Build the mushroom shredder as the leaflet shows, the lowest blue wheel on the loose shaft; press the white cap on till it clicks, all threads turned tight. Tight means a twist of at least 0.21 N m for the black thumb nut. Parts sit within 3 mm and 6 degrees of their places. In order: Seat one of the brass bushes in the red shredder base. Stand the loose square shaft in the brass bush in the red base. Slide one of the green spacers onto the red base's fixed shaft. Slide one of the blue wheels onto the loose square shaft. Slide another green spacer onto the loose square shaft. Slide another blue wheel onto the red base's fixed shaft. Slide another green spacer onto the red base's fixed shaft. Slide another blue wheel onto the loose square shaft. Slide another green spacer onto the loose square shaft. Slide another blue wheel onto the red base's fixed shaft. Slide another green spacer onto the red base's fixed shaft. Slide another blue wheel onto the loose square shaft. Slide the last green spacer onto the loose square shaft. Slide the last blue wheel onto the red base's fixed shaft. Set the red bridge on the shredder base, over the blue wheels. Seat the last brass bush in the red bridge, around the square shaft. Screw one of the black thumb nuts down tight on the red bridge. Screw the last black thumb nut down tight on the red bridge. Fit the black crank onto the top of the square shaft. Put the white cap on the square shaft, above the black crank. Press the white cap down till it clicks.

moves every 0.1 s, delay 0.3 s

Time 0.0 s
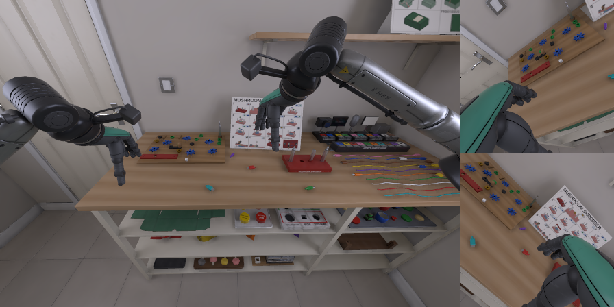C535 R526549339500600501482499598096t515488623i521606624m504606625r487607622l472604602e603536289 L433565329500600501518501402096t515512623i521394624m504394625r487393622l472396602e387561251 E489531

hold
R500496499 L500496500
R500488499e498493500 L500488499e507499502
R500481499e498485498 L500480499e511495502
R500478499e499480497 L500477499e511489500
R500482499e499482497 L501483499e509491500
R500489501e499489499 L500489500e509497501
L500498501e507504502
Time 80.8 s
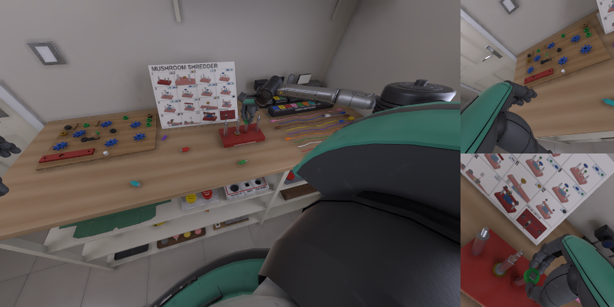C548 R524607398500600499462500592019t515529624i524564626m507563625r490543556l478542551e591540316 L391560293500600501560501420096t515512623i521394624m504394625r487393622l472396602e390563206 E463546

R500518500
R500514500t502507499m500497499
R500508500
hold
hold
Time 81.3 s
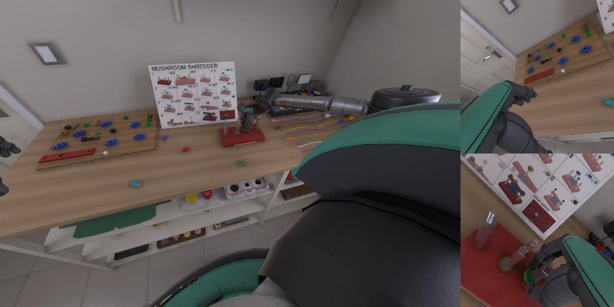C548 R524617398500600499462500592019t515529624i524564626m507563625r490543556l478542551e589543317 L391560293500600501560501420096t515512623i521394624m504394625r487393622l472396602e390563206 E463546

hold
hold
hold
R499498500
hold
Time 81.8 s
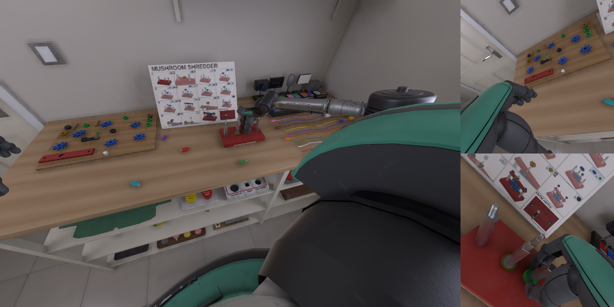C548 R524619398500600499462500592019t516529624i524564626m507562624r490543556l478542551e589544317 L391560293500600501560501420096t515512623i521394624m504394625r487393622l472396602e390563206 E463546

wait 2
R500499499t501504499i499498499m500499499
R500498499t500501500i500501500m500499500
R500497500t500499500m500501500
R499494500t500498500i500501500m500502500
R500486500t500498500i500502500m500503500
R500477499t500497500i500503500m500503500
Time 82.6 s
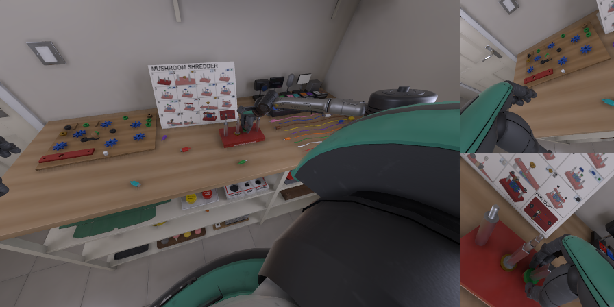C548 R524619397500600499462500592020t516528624i524565625m507563624r490543556l478542551e589544317 L391560293500600501560501420096t515512623i521394624m504394625r487393622l472396602e389563206 E463546

R500465499t500492500i500509500m500509500r500498503l500499503
R499455499500501499500t500487500i500513500m500514501r500497504
R494452499500503499500t500485500i500516500m500517501r500500505l501498506
R487458499500505500500r500500504
R475478499500510500500r500500502l500500503
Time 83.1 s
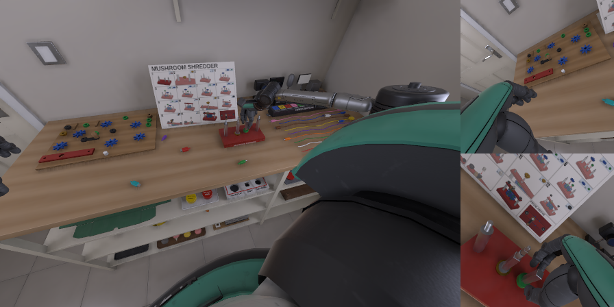C548 R524609397500600500462500592030t515524624i524569626m507568625r490542557l478541551e591541316 L391560293500600501560500420096t515512623i521394624m504394625r487393622l472396602e390563206 E463546

R464497499500515499500r500500502l500500502
R458507498500517499500r500500502
R459510498500517500500r500500502e464514519
R466509498500515500500r500500502l501500501
R474506498500511500500l501500501
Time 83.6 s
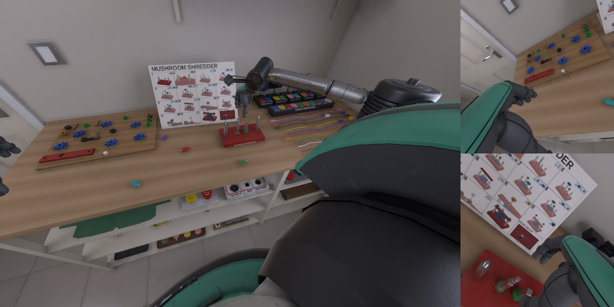C548 R513593397501600500476500597061t515509624i524585626m507585626r490541563l478540557e585541320 L391560293500600501560501420096t515512623i521394624m504394625r487393622l472396602e389563206 E463546

R486504498500506500500r500499501
Rr500499501
hold
hold
hold
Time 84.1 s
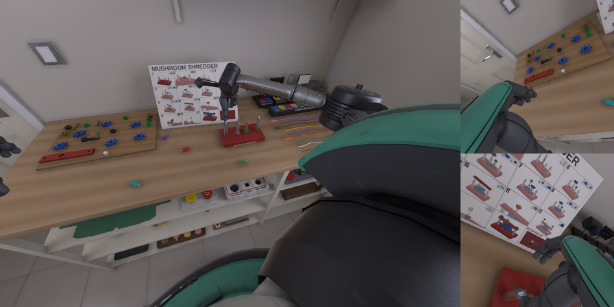C548 R498597397500600500500500600061t515508624i524585626m507585626r490541565l479539559e571547327 L391560293500600501560501420096t515512623i521394624m504394625r487393622l472396602e390563206 E463546

hold
B502501504
B508502515
B517504530
B525506545
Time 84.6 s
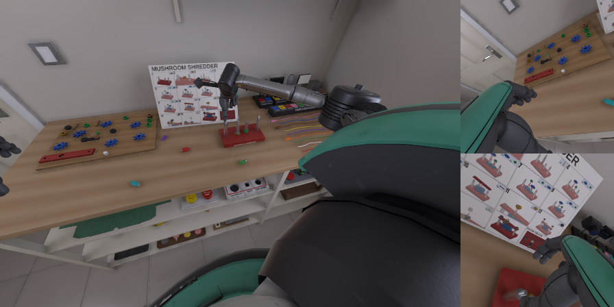C548 R498597397500600500500500600061t515508624i524585626m507585626r490540566l479539559e571547327 L391560293500600501560501420096t515512623i521394624m504394625r487393622l472396602e390563206 E463546

B530508555
B533509561
B533510563
B531509559
B526508551
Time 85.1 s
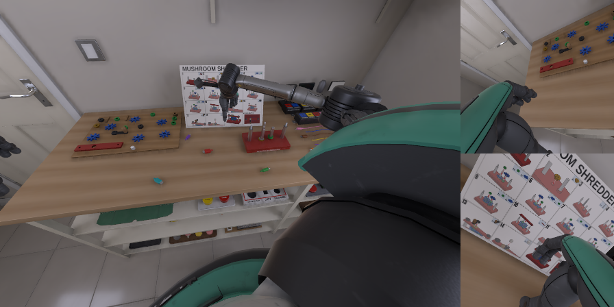C548 R497597396500600500500500600061t515508624i524585626m507585626r490540566l479539559e574547324 L391560293500600501560501420096t515512623i521394624m504394625r487393622l472396602e390563207 E463546

B520505539
B512503524
hold
hold
R503498498
